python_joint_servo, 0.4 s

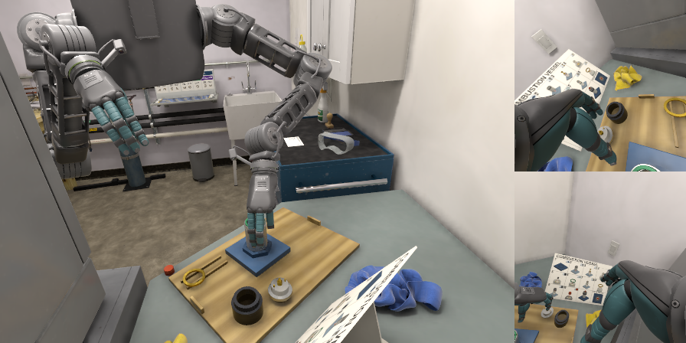R joints 16 7 -18 136 11 -100 31, 466 -90 433, 12 31 -94, 99 3 14, 96, tips 15 -12 123, 21 106 124, 4 106 125, -13 107 122. L joints 49 46 -82 102 33 -44 42, 509 122 163, 0 0 -100, -87 50 0, 71, tips 15 -4 127, 24 -90 126, 6 -91 125, -10 -40 66. Torso joints 599. Base. Camera 1035 -87 589, -84 34 -43, 41 91 -7
right.servo_j([0.271, 0.122, -0.319, 2.372, 0.193, -1.739, 0.543])
right.gripper.move(0.096)
right.move_thumb(0.015, -0.012, 0.123)
right.move_index(0.021, 0.106, 0.124)
right.move_middle(0.004, 0.106, 0.125)
right.move_ring(-0.013, 0.107, 0.122)
left.servo_j([0.859, 0.805, -1.432, 1.787, 0.581, -0.772, 0.724])
left.gripper.move(0.071)
left.move_thumb(0.015, -0.004, 0.127)
left.move_index(0.024, -0.090, 0.126)
left.move_middle(0.006, -0.091, 0.125)
left.move_ring(-0.010, -0.040, 0.066)
torso.move(0.599)
base.move(0.000, 0.000, 0.000)

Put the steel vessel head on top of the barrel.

right.servo_j([0.269, 0.123, -0.319, 2.372, 0.193, -1.737, 0.543])
left.servo_j([0.909, 0.700, -1.472, 1.538, 0.693, -0.654, 0.606])
left.gripper.move(0.057)
left.move_thumb(0.015, -0.011, 0.125)
left.move_index(0.024, -0.082, 0.126)
left.move_middle(0.006, -0.083, 0.125)
left.move_ring(-0.010, -0.040, 0.065)
